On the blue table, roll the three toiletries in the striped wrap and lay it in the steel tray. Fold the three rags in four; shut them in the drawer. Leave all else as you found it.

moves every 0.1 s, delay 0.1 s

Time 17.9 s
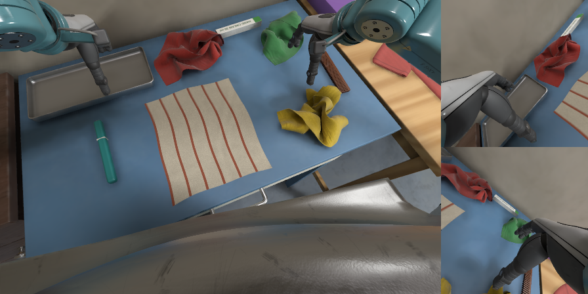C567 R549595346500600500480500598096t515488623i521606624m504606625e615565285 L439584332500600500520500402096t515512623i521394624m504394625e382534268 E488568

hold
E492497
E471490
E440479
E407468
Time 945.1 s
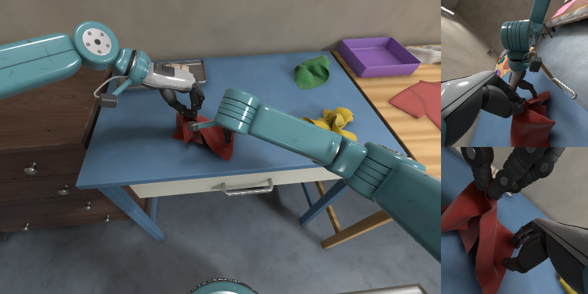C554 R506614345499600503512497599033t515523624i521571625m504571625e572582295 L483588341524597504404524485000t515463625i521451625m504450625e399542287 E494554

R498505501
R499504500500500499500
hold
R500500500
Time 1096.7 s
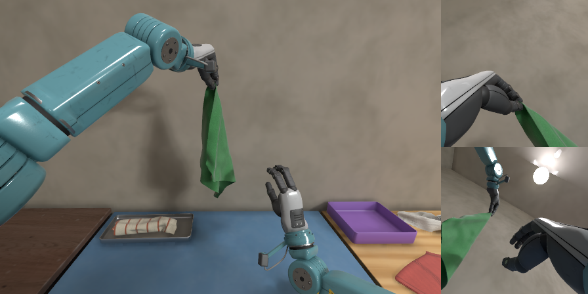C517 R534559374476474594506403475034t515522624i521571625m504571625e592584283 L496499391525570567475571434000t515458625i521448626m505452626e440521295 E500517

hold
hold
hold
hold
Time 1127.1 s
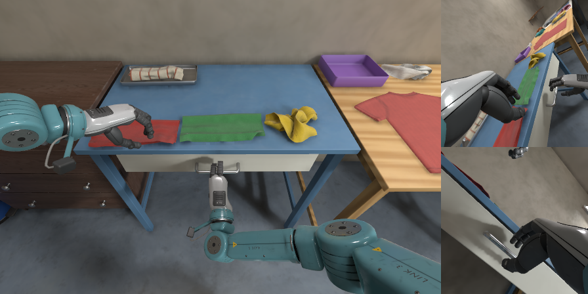C548 R498640344501550587500413550038t515520624i521573625m504573625e556597275 L453590337524594524433534434020t515471624i521436625m504436625e372538263 E500549

R500503505
R500503505
R500502504
hold
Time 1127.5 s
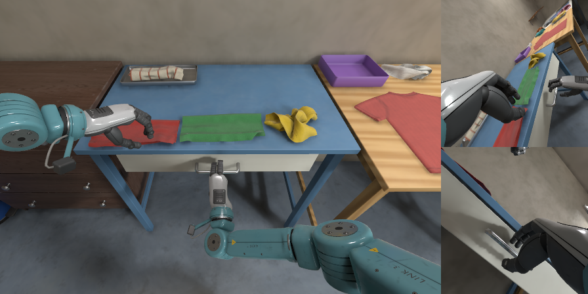C548 R498641347501550587500413550038t515520624i521573625m504573625e554597275 L453590337524594524433534434020t515471624i521436625m504436625e372538263 E500549

hold
Ri500499500m500499500
Rt500505500i500495500m500495500
Ri500495500m500495500
Ri500495500m500495500
Rt500504500i500495500m500495500
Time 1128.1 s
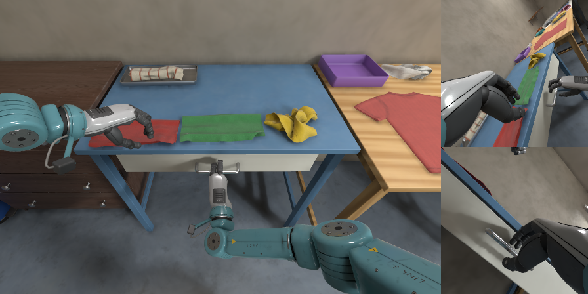C548 R498641347501550587500413550030t515524624i521569625m504570625e554597275 L453590337524594524433534434020t515471624i521436625m504436625e372538263 E500549

Rt500504500i500495500m500495500
Rt500504500i500495500m500495500
Rt500504500i500495500m500495500
Rt500504500i500495500m500495500
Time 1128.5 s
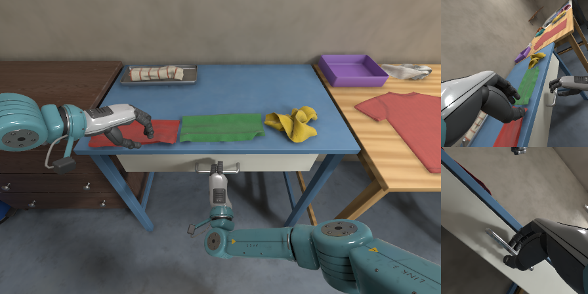C548 R498641347501550587500413550020t515528624i521563626m504564625e554597275 L453590337524594524433534434020t515471624i521436625m504436625e372538263 E500549

Rt500504500i500494500m500495500
Rt500504500i500494500m500494500
Rt500505500i500499499m500500499
Rt500505500m500501499
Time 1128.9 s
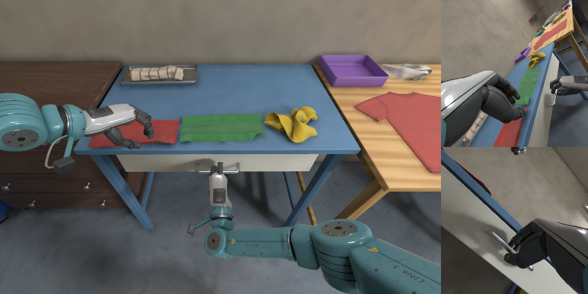C548 R498641347501550587500413550010t515533624i521558626m504559626e554597275 L453590337524594524433534434020t515471624i521436625m504436625e372538263 E500549

Rt500501500i500496499m500497499
Rt501514495i499485496m500490497
Rt503527487i498476490m501486494
R500501499t504535481i497473486m501485492
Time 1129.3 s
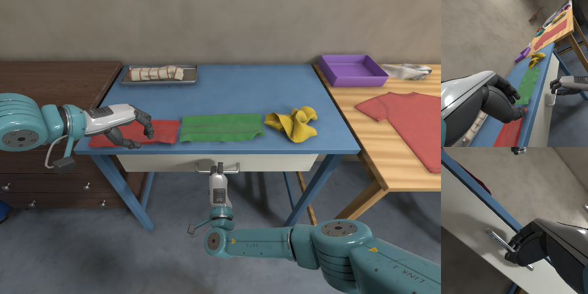C548 R498641347501550587500413550007t515536624i522557626m504558626e554597275 L453590337524594524433534434020t515471624i521436625m504436625e372538263 E500549

hold
Rt504534482i497474487m500485493
hold
hold
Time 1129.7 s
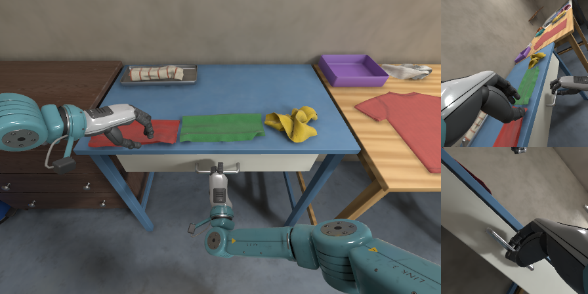C548 R498641347501550587500413550004t516538623i522556626m504557625e554597275 L453590337524594524433534434020t515471624i521436625m504436625e372538263 E500549

hold
hold
hold
hold
hold
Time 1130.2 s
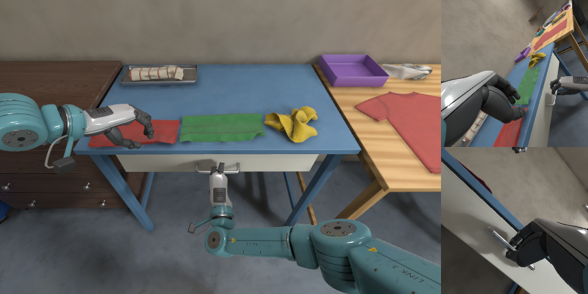C548 R498641348501550586500414550001t516539623i522554625m502555625e554597275 L453590337524594524433534434020t515471624i521436625m504436625e372538263 E500549

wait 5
R499498493
R499497490
R499497487
R499497485
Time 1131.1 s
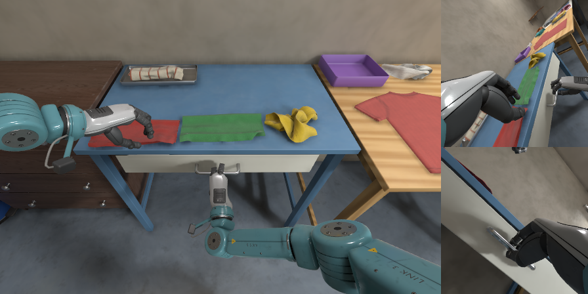C548 R498642347501550586500414550000t516539623i522554625m502554625e554597274 L453590337524594524433534434020t515471624i521436625m504436625e372538263 E500549

R499497484
R499497483
R499497480
R499497476
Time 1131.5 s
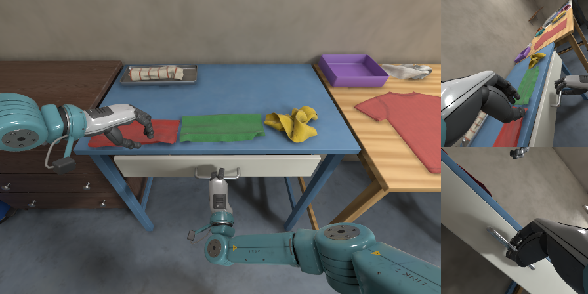C548 R498642342501550586500414550000t516539623i522553625m502554625e556598273 L453590337524594524433534434020t515471624i521436625m504436625e372538263 E500549

R499497473
R499497473
R499497473
R499497472
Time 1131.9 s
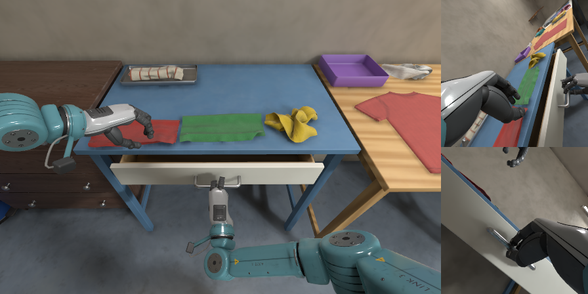C548 R498642334501550586500414550000t516540623i522553625m502553625e558600271 L453590337524594524433534434020t515471624i521436625m504436625e372538263 E500549

R498497472
R498497472
R498497472
R498497472
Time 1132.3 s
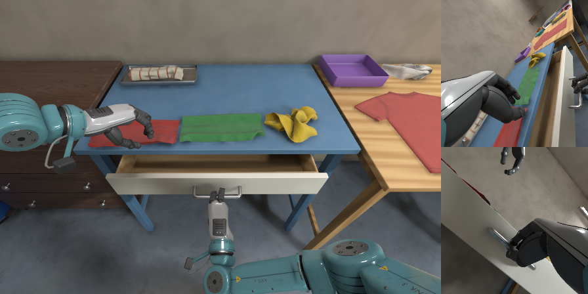C548 R498642325501550586500414550000t516540623i522553625m502553625e560602267 L453590337524594524433534434020t515471624i521436625m504436625e372538263 E500549

R498496472
R498496472
R498497472
R498497472
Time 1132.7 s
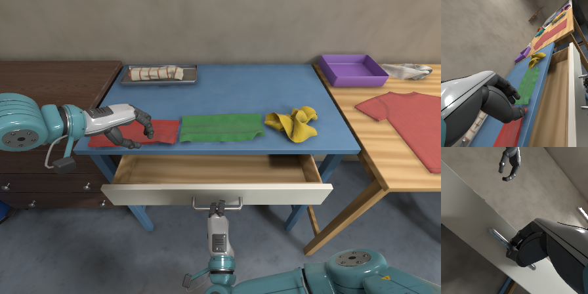C548 R498642315502550586500414550000t516540623i522553625m502553625e561604263 L453590337524594524433534434020t515471624i521436625m504436625e372538263 E500549

R498496472
R498496472
R498496472
R498496472
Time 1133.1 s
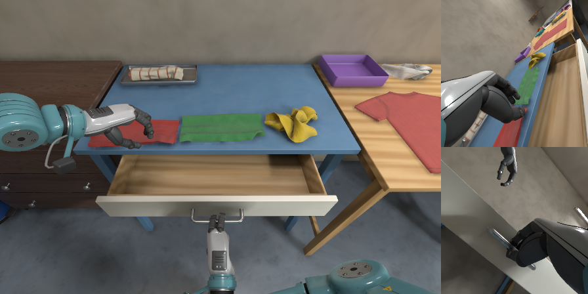C548 R498642306502550586500414550000t516540622i521553625m502553625e561606259 L453590337524594524433534434020t515471624i521436625m504436625e372538263 E500549

R498496472
R498496473
R498496476
R498497482
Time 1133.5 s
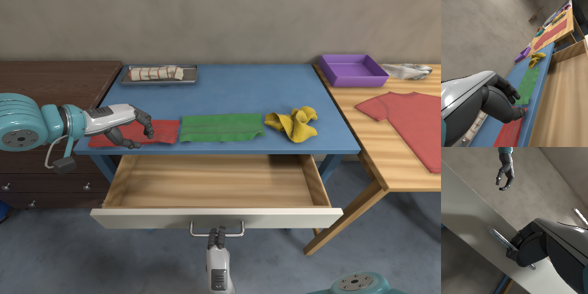C548 R498642297502550586500414550000t516540622i521553625m502553625e562608255 L453590337524594524433534434020t515471624i521436625m504436625e372538263 E500549

R498497490
R498497495
hold
R498497496
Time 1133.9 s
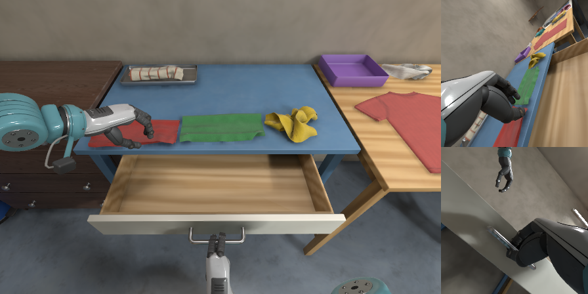C548 R498642294502550586500414550000t516540622i521553625m502552624e561609254 L453590337524594524433534434020t515471624i521436625m504436625e372538263 E500549

hold
hold
R500500499500500500500
hold
Rt504530484i498477488m502492496
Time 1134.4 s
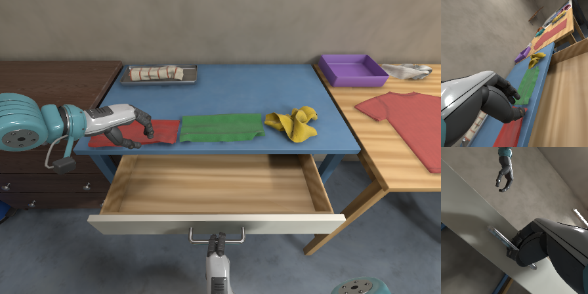C548 R498642295502550586500414550000t516542622i521551624m503549623e561609254 L453590337524594524433534434020t515471624i521436625m504436625e372538263 E500549

hold
Rt503523488i498482491m501494497
Rt501509496i500492497m500498499
Rt500499500i501500500m499501500
Rt500498500i500501500
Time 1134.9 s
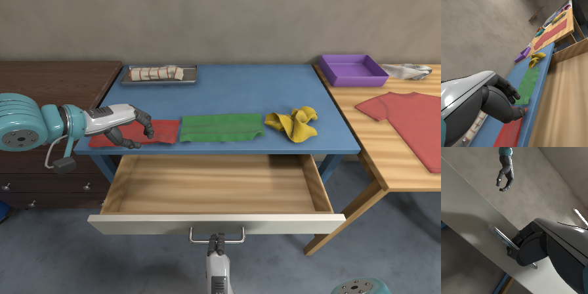C548 R498643295502551586500414551000t515543622i521551625m504548623e561609254 L453590337524594524433534434020t515471624i521436625m504436625e372538263 E500549

Ri499501499m499502499
Rt500499499i499501499m500502499
Rt500496500i500505499m500506499
Rt500486501i500514500m500513500
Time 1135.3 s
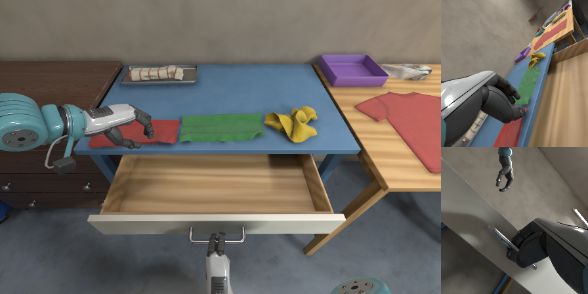C548 R498642295502550586500414550000t515540622i521554624m503552623e561609254 L453590337524594524433534434020t515471624i521436625m504436625e372538263 E500549

R500499499t500479502i500520500m500521500
Rt500482502i500517501m501522501
Rt500490501m501512502
hold
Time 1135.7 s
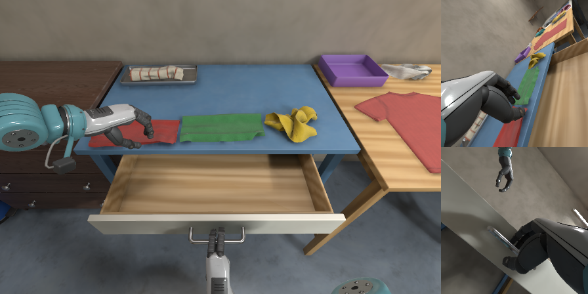C548 R498642294502550586500414550037t515521624i521573625m503573624e561609254 L453590337524594524433534434020t515471624i521436625m504436625e372538263 E500549

Rm500499501
hold
hold
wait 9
R500497496499497500500 Lt500506500i500494500m500494500
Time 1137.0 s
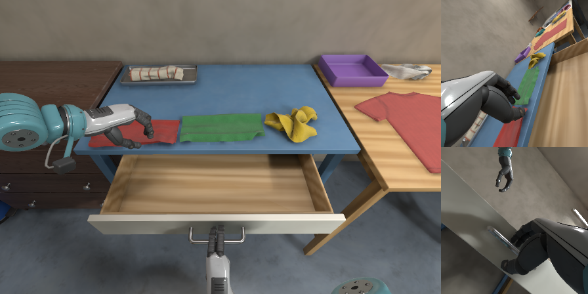C548 R498642294502550586500414550044t515517624i521576625m504576625e561609254 L453590337524594524433534434020t515471624i521436625m504436625e372538263 E500549

R501494492498493501500e517499500 L501500501t500511500i500489500m500489500
R503492491496488501500e528498499 L501500502t500511500i500489500m500489500
R505491492494485500500e536495500 L502500502
R508486495493485499500e541491504 L502500502
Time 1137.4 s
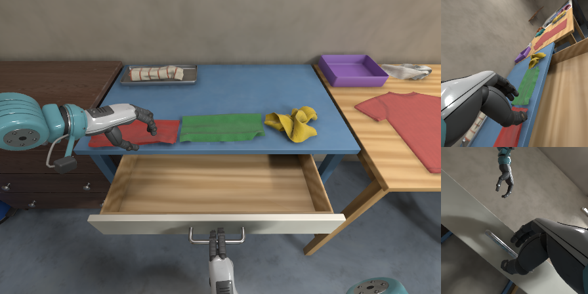C548 R498640291490554583494416554044t515517624i521576625m504576625e568609254 L453590338524594524433534434041t515481624i521425625m504425625e372538264 E500549

R511482499493485498500e542485510 L502500502
R513480501493485497500 L502500502
R514480502493485497500 L502500503
R514480502493485497500 L502500503
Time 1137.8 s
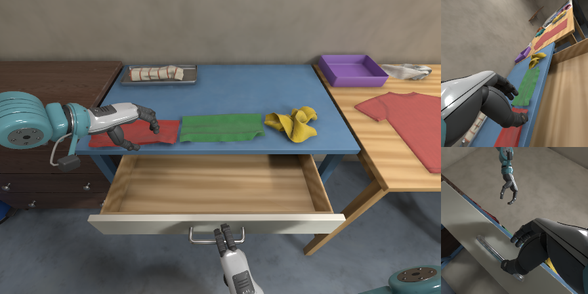C548 R502633290475564573479423560044t515517624i521576625m504576625e585603257 L454590339524594524433534434044t515483624i521424625m504423625e373538265 E500549

R513479502493485497500 L503500503
R513479502492485497500 L503500502
R513480505492486497500e533463516 L503500502
R511481510493486495500 L504499503
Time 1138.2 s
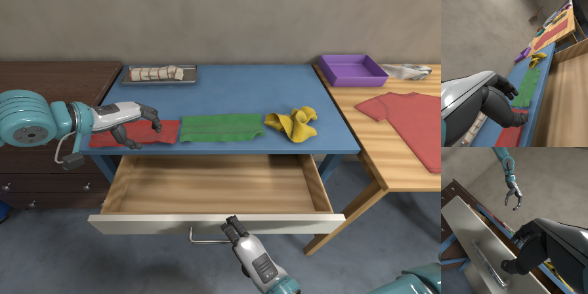C548 R507624290464573558462431562044t515517624i521576625m504576625e602590263 L455590340524594524433534434044t515483624i521424625m504423625e374538267 E500549

R509481514493486493500 L505500504
R509481517493487492500 L506500504
R509481518493487492500 L507500504
R509481518493487492500 L507500505
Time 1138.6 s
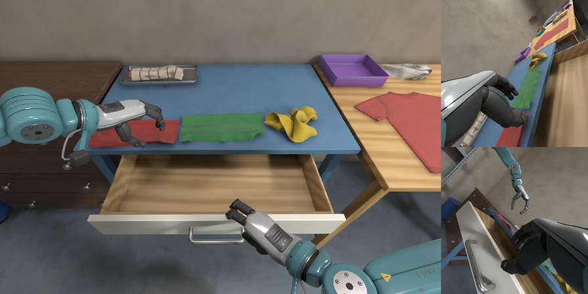C548 R511616296462582543443443559044t515517624i521576625m504576625e613572270 L458590341524594524433534434044t515483624i521424625m504423625e375538269 E500549

R508481518493487491500 L506500505
R508482518493487491500e506449513 L506500504
R508482518493487492500e503447512 L507500504
R508481518493487492500 L507500504
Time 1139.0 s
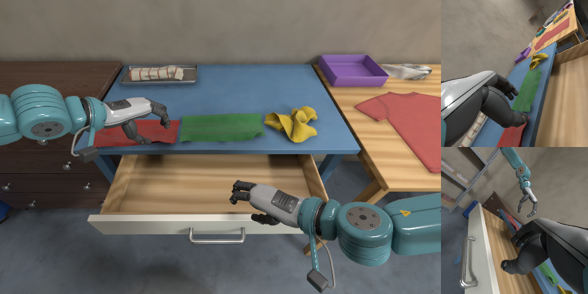C548 R515609303466590527426456551044t515517624i521576625m504576625e618552275 L460590343524594524433534434044t515483624i521424625m504423625e377539271 E500549

R507482518493487492500 L507500505500501500500
R505484520494489493500 L509501507499505502500
R504488521496490493500 L512502508498509504500
R502491521497491493500 L514503510498512505500
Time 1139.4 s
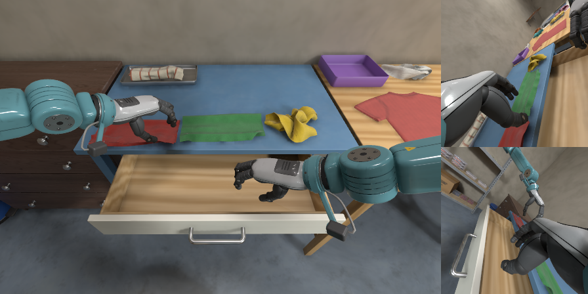C548 R518602310472595513414469540044t515517624i521576625m504576625e614530280 L464590346523595522429532437044t515483624i521424625m504423625e380538275 E500549

R500493521498492493500 L515503511498514506500
R499494522498493494500 L516503511497515507500
R500494522498493494500 L517503511497516506500
R500494521499492494500 L517504510497516506500
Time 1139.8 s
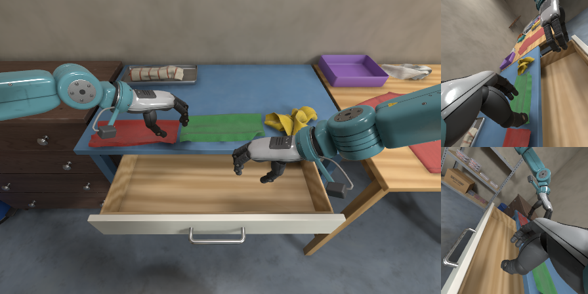C548 R519599319480598507407478530044t515517624i521576625m504576625e603514285 L471592350518597513415522452044t515483624i521424625m504423625e388536284 E500549

R499493521499492494500e475485508 L516504510497516506500e527505521
R500494521498492494500e479491507 L516503510498516506500
R501495521498493494500e479495508 L517503511498516506500
R500494521499492494500e478496508 L517504511498515507500
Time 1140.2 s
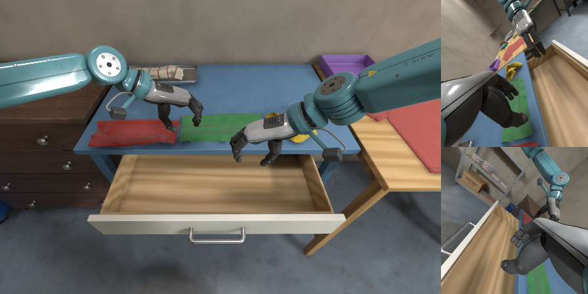C548 R519596328488599502403488519044t515517624i521576625m504576625e591506289 L477593354512599506405513473044t515483624i521424625m504423625e399539293 E500549

R499494520499492494500e482499507 L516503510497514506500
R499495517499494495500e487502506 L513503508498512505500
R500497512499496497500 L509502506499509504500
R500499506 L505501503499505502500
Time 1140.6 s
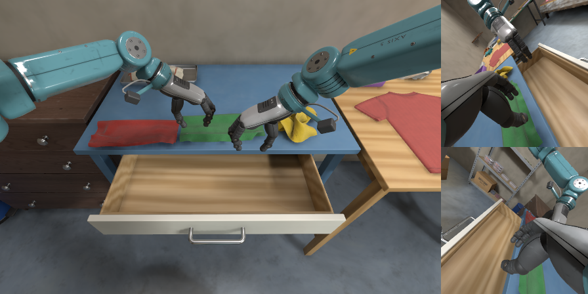C548 R519594335496600500401496510044t515517624i521576625m504576625e584506292 L483595357505600501400505492044t515483624i521424625m504423625e415541300 E500549

hold
hold
hold
B504500500
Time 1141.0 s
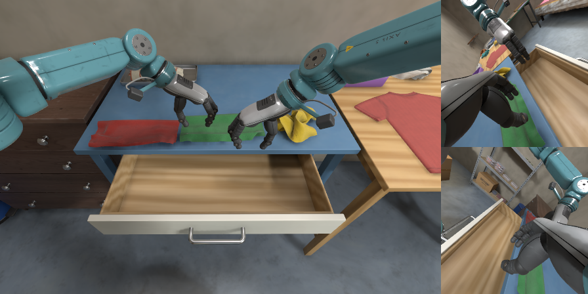C548 R519594336496600499400496509044t515517624i521576625m504576625e583506293 L484595358504600500400504494044t515483624i521424625m504423625e419541302 E500549

B515500500
B530501499
B544501499
B553501499
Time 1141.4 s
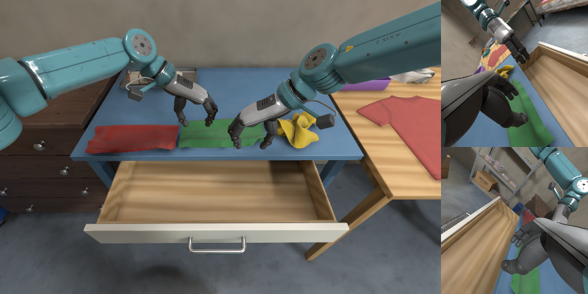C548 R519594337496600500400496509044t515517624i521576625m504576625e583506291 L484595358504600500400504494044t515483624i521424625m504423625e418541299 E500549

B554501499
B550501499
B540501500
B526501500
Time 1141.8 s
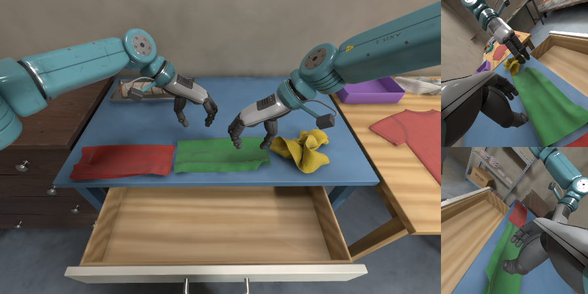C548 R519594336496600499400496509044t515517624i521576625m504576625e583506290 L484595358504600500400504494044t515483624i521424625m504423625e419541299 E500549

B510500500
hold
hold
hold
